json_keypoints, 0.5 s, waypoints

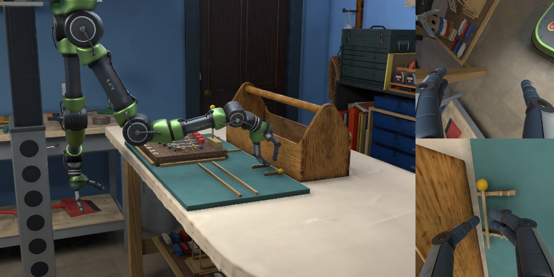R 718 -337 1018, 38 1 -93, -93 0 -38, 18, tips 0 -18 146, 12 17 147, -12 17 147. L 161 451 664, 54 2 -84, -74 -47 -49, 126, tips 0 75 145, 12 -74 147, -12 -74 147. Base. Camera -150 -1919 1528, 35 91 -23, 93 -36 0
{"right": {"points": [673.2, -338.3, 1128.9, 735.7, -337.6, 1024.7, 700.7, -337.4, 1010.6], "thumb": [0.0, -17.7, 145.8], "index": [11.5, 17.0, 146.7], "middle": [-11.5, 17.2, 146.6]}, "left": {"points": [96.4, 448.2, 765.4, 107.2, 416.9, 628.9, 215.1, 485.1, 699.9], "thumb": [0.0, 75.2, 145.4], "index": [11.5, -74.1, 146.5], "middle": [-11.5, -74.1, 146.5]}, "base": [0.0, 0.0, 0.000]}

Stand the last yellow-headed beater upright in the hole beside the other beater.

{"right": {"points": [684.7, -338.8, 1107.8, 747.0, -338.1, 1003.6, 712.2, -338.0, 989.5], "thumb": [0.0, -17.7, 145.9], "index": [11.5, 17.7, 146.7], "middle": [-11.5, 17.7, 146.6]}, "left": {"points": [96.5, 448.2, 765.5, 107.3, 416.7, 629.0, 215.2, 485.0, 699.9]}, "base": [-0.1, 0.0, 0.000]}
